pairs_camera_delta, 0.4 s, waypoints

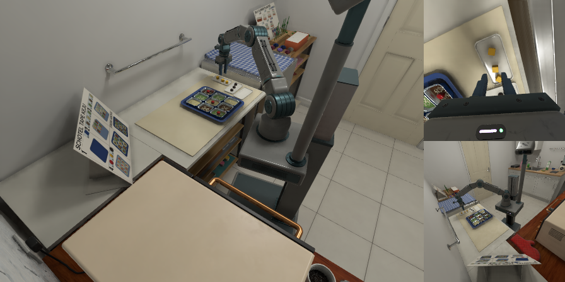R 76 -474 1649, -2 73 68, 79 -41 46, 31. Base. Camera 872, 3 -72 -69

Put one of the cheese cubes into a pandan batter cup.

position x=-1 y=+36 z=+39 rotation rx=+0.8 ry=-0.2 rz=+0.2 | base forward=+0 left=+0 turn_left=+0.0
